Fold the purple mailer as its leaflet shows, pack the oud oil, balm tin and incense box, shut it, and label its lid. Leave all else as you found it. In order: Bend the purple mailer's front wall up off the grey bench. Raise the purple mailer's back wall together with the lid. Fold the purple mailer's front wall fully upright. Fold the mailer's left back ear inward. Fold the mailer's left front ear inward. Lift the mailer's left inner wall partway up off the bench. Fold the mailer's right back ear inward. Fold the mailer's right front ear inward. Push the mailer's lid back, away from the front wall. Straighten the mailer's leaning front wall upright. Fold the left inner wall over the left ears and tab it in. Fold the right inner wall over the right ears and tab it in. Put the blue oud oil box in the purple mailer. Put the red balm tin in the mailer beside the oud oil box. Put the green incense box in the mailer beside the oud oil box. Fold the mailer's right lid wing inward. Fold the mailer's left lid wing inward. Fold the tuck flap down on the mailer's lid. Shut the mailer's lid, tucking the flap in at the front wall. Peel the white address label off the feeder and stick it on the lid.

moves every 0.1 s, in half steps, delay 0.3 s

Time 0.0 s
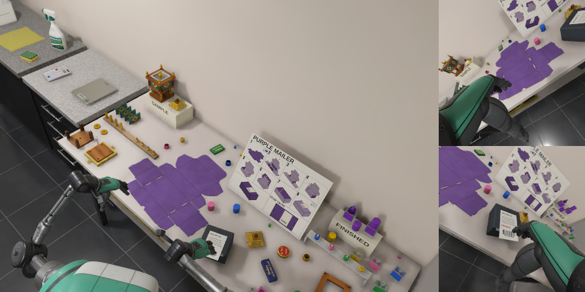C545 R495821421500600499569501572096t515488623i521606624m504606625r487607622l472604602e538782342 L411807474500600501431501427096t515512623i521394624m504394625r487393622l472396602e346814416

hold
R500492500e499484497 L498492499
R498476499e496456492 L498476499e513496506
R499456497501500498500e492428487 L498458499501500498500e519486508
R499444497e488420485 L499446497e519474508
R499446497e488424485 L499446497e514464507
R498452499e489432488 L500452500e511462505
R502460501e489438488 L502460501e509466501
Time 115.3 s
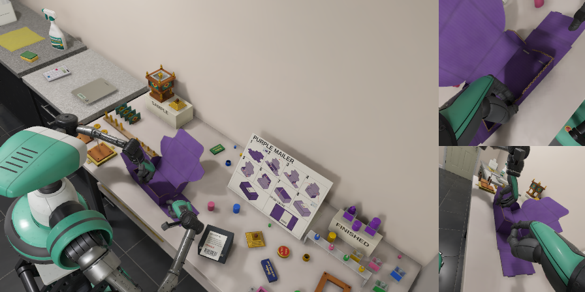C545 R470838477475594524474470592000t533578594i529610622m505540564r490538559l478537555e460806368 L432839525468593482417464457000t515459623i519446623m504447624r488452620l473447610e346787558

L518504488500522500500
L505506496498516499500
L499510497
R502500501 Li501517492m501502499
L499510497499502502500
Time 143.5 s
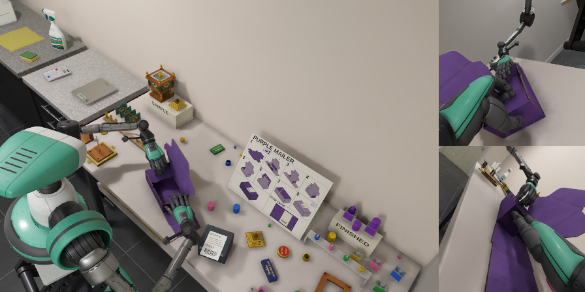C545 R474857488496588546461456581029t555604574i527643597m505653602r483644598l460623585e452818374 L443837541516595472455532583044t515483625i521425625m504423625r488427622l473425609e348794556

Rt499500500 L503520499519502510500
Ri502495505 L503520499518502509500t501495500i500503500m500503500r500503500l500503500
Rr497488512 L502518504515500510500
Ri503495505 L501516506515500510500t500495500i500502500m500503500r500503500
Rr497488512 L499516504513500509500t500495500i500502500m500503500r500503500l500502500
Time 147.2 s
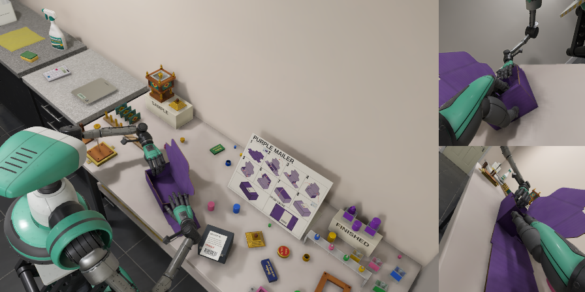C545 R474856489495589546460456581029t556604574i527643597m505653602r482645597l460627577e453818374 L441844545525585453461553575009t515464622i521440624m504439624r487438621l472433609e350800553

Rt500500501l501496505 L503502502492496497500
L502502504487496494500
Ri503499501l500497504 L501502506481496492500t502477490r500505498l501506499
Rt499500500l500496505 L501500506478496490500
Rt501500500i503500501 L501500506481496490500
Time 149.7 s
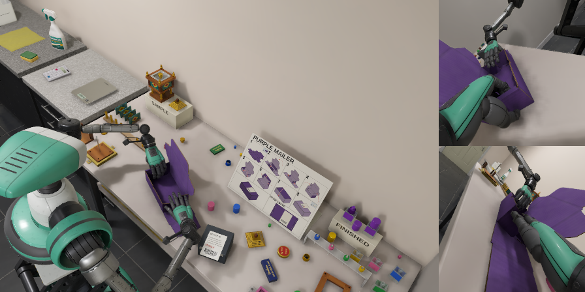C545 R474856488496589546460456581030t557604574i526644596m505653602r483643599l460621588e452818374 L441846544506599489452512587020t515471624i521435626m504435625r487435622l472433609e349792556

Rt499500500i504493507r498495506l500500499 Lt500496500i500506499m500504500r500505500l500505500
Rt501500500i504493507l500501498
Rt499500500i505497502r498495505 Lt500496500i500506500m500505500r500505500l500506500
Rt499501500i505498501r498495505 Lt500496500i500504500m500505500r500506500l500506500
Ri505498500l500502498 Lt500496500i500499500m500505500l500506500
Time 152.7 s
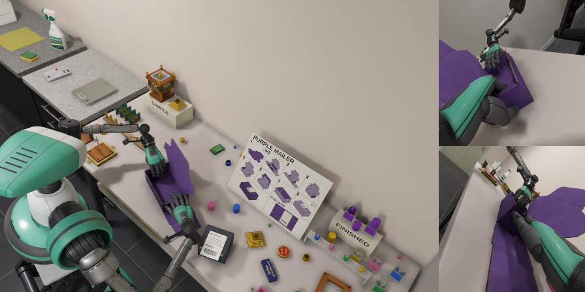C545 R474856488495589546461456581029t555604575i526644596m505653602r483644598l460622586e452818374 L440846545508599485454517587003t515463623i521444625m505444624r487444622l472442610e349793556

Rt500500501i503495505 L504502493534500518500m500507497r501505498l501500500
Rt499500501i504496504r498491510 L505504496528500516500
Rt500500501i504496504r497491510 L503502499516500508500e518484502
Rt501499500i505497503 L502502501t503468484m500505497r500503499l499499500
Rr497491510
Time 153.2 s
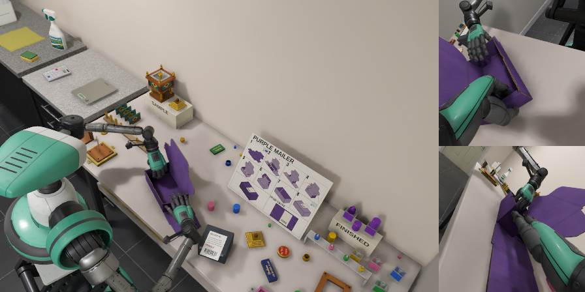C545 R474856488495589546461456581029t556604574i525642598m505653602r483645598l461622586e453818374 L441847544492599515453483587004t515464623i520445624m504445623r488445621l473445608e353788557

Rt499500500r497489511
Ri505498503 L502502501505500503500
Rt499501500l500501500 L503502499515500510500
Ri505498503r497489510 L504502498524500514500
Ri506498502r497489510l499501499 L504502498529500517500
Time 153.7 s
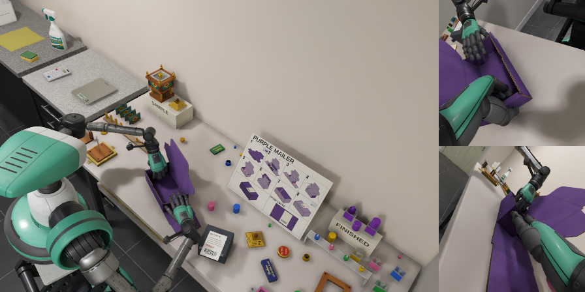C545 R474856488495589546461456581029t556603574i526642598m505653602r483646596l461622586e453818374 L441847544490598519453479586004t515464623i520445624m504445623r488445621l473443608e355786557

Rl499502497 L504502498532500516500
Rt501500500i506495505r496490510l499502497 L504504498532500516500
Ri506494506l499501498 L503506499531500518500t503468485
Rt499500500i506494507r496491509l499502497 L502510501523498515500
Rr496492508
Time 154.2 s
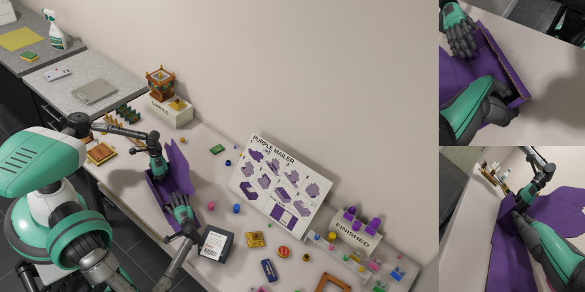C545 R474856488495589546461456581031t556604574i526646594m505653602r483643599l461622587e453818374 L441846544481591536456459580006t515465623i520445624m504443623r488445621l473443608e361783556

Ri506496504l499502497 Lm500507499r501502499
Ri506495504l499503497
R499526502491498496500r497492508 L502514501515498510500
R499524504491498492500i507494505 L501514503506498506500
R501522510493498488500i507495504l498503496 L499512504496500499500
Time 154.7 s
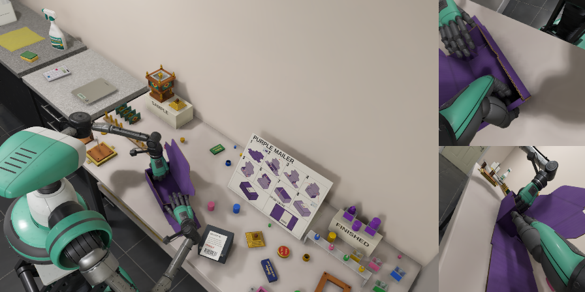C545 R474856488495589546461456581031t556603575i526645596m505653602r482644598l461621586e452818374 L441845544478588542458453577007t515466623i520444624m504442623r488444620l473443608e363782556

R502520511495500485500t498501499i507494504 L498510506488500497500
R502518511495500485500i507496502r496493506 L498506506486500493500t502469486m501508496r500501500
R502514511495500485500t498501500r496494506l497505494 L498502506482498491500
R501504513497500486500t500500501i505496501l497505494 L501498506481498490500t501477491i500512495m501505498
R499486509t500499502i505498500r497494506l498506493 L501496503482500491500t500493498i500503499m500501500r500501500
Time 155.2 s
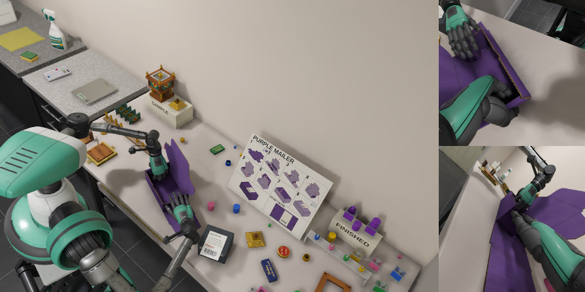C545 R475856489499588548459456580029t557604573i527643597m505653602r482644599l461621588e452819374 L441846544483593532456464582005t515464623i520444624m504443624r488444620l473443608e360784556

R499464502t497500503i504499500l498505494 L502492501486500493500t500501500i500499500m499499501r500499500l500499500
R498440484496500495500i503502499r499496503l501499501 L500492500487500494500t500501500i499498500m499498500l500498500
R497430469496500499500t496501501i501500501r501502498l501497503 L500486500488500492500t500502500i500498500m500497500r500498500l500497500e488494504
R496448462492504509500t499501500i495500502r503506494l501498503 L499462502490496493500i500497500m500497500r500497500l500497500
R497472465487508520500t501500499i494500502 L499436502490492493500t500506500i500493500m500493500r500492500l500492500
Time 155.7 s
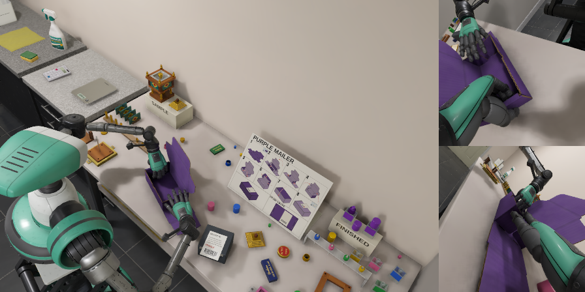C545 R475852491504588548456459580028t556603575i532640597m505653602r479638604l458626581e453818374 L441846544490598516453481586008t515466624i521443625m504443625r488443621l473443608e354786557

R499484466483512525500i495501501r502504496l501499501 L499424502489490495500i500493500r500492500l500491501
R499488466482512527500i498502499e510468478 L500430500491488496500t500503501i500496501m500496501r500495501l500494501
R497488465482510527500t499500500i499502498r500501499 L501454491494478498500t500502501i500497501m500498501r500497501l500497500
R497488465483510525500t501500500 L499482480498468499500l500499500
R497488465483510525500t501500500 L498500474500462500500
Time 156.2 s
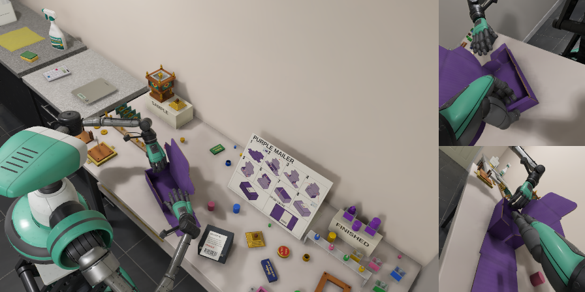C545 R474841481496592539467462586028t555604574i527641599m505653602r482644598l460623585e456810366 L441833544496600506448492585021t515472624i521436625m503435624r488435621l472433609e350783559

R499488468485510523500 L499500476500462500500m501499500
R500492481490506515500 L499498476500462500500
R500498493 L499498476500462500500
Rt501500500 L498498477499460502500
L499498476499462502500e486488503
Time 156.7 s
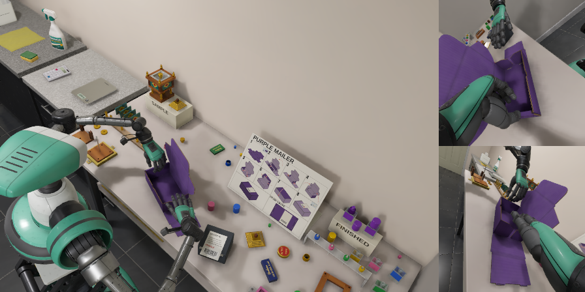C545 R473838472478594527482469594029t556604574i527643597m505653602r482645597l460623585e458802361 L441829539495600504425494566024t515473624i521434626m504434625r488433622l472431609e344781560

Rt499500500 L501498477500462500500
Rt497501500 L501498477502462501500
Rt496501500 L499498476502462501500
Rt499501500 L499498476500462500500
L499498476499462502500
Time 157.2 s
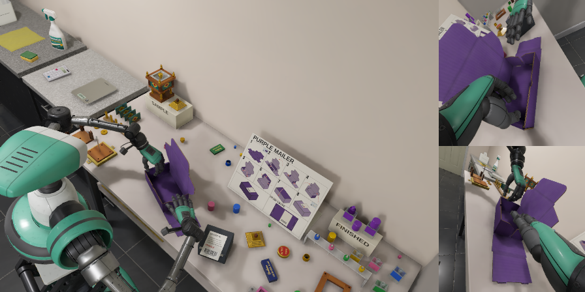C545 R473838472477594526483470594030t557603574i527643597m505653602r482645597l460623585e458802361 L441828533494600502407494537024t515473624i521434626m504433625r488433622l472431609e340779560

L499500476501460503500
L499498476501460503500
L498498474500462500500
L499498476500462500500
L500500478502466501500
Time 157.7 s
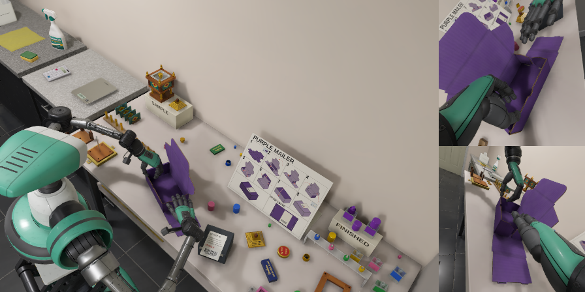C545 R473838472477594526483470594029t555604574i527643597m505653602r482645597l460623585e458802361 L441828527493600500400493503024t515473624i521434626m504433625r488433622l472431609e340779560

L500498486502478501500
hold
L500500500
hold
hold
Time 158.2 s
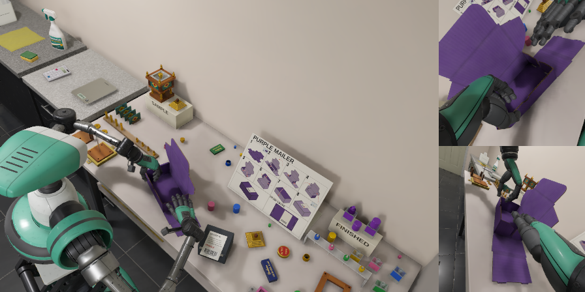C545 R473838472477594526483470594029t555604574i527643597m505653602r482645597l460623585e458802361 L440828522493600498403493476024t515473624i521434626m504433625r488433622l472431609e345781560

hold
L498498499
L497498498
hold
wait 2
Rt500499501i500498502m499498503
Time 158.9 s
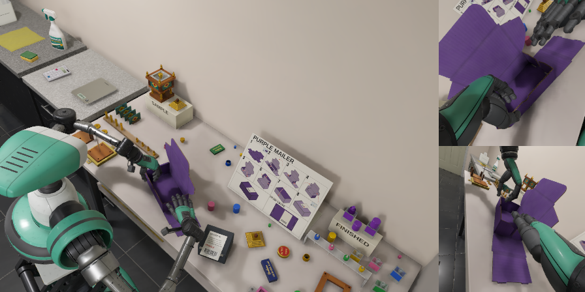C545 R473838472477594526483470594029t555604574i527643597m505653602r482645597l460623585e458802361 L440828522493600498403493476024t515473624i521434626m504433625r488433622l472431609e345781560

Rt501493508i501494507m499473520r501488510l500498503
Rt496487514i502482516m500416518r503443524l503474517
Rt488482516i502476518m501393476r507402498l512431511
Rt478481514i501476516m501424444r507411455l516420476
Rt482490505i500485508m501472447r510455440l512446455
Rt491495502i500492504r502491465l506483463
Rt498497499m500500492r499501488l503501484
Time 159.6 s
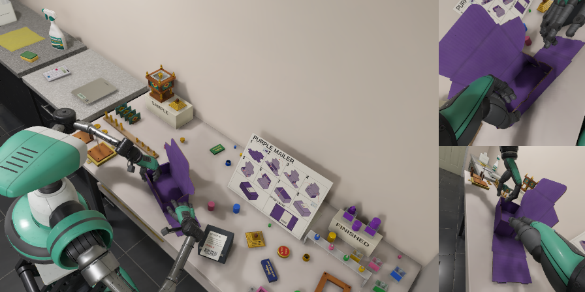C545 R473838472477594526483470594000t550592588i529626612m505567618r481582620l466590604e458802361 L440828522493600498403493476024t515473624i521434626m504433625r488433622l472431609e345781560

Rt500496502r499501495l501502493
Rt500497501l501501496 L500512500e502494501
Rt500498500 L501530503t500499500i500502500r499501500l500501500e497504501
L501544503t500494500i500505500m500505500r499505500l500505500
L499554502i500506500l500505500
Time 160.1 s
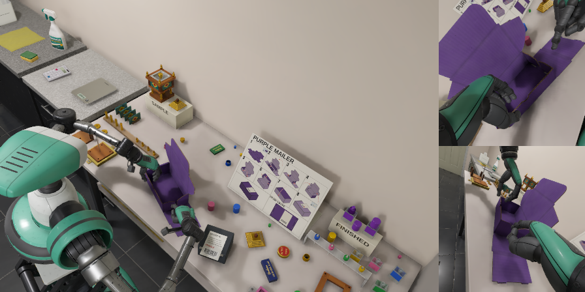C545 R473838472477594526483470594000t533580594i529610621m505540564r491538560l478538556e458802361 L440828522493600498403493476024t515473624i521434626m504433625r488433622l472431609e345781560

L500544500t500495500i500506500m500505500r500506500l500505500
L500524500t500495500i500506500m500505500r500506500l500505500
Lt500495500i500506500m500505500r500506500l500505500
L500502500t500495500i500507500m500505500r500506500l500505500
Lt500495500i500507499m500505500r500506500l500505500
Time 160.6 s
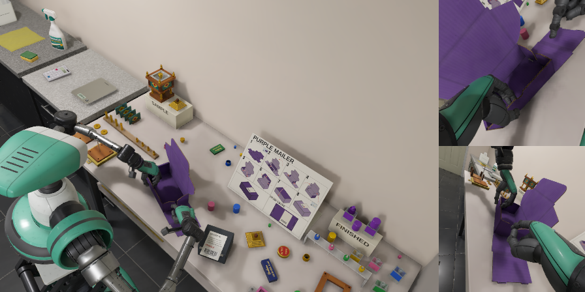C545 R473838472477594526483470594000t533578594i529610621m505540564r490538558l478537554e458802361 L440838522493600498403493477013t515467625i521440626m504438625r487439622l472437609e345784559

L498504499t500498500i500502499m500505500l500505500
L498504499t500500499m500505500l501504500
L498506499t501489497i500508498m500501499r500505500l501506500
Lt503476490i499516494m500503497
Lt505465482i498522490m500506495
